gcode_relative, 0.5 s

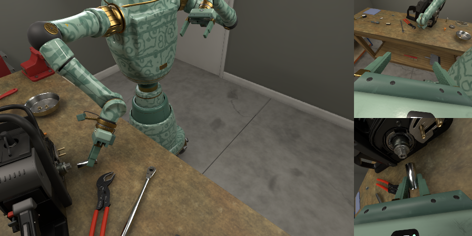R 389 -614 920, 14 -74 -65, -81 29 -51, 24. L 343 9 1161, 18 -85 -50, -98 -11 -16, 110. Camera 922 -755 1537, -49 55 -68, 75 66 -2

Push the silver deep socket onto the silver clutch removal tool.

T1 G91 G1 X-2.0 Y-8.2 Z14.1 A-8.3 B-10.7 C4.3 S0.8
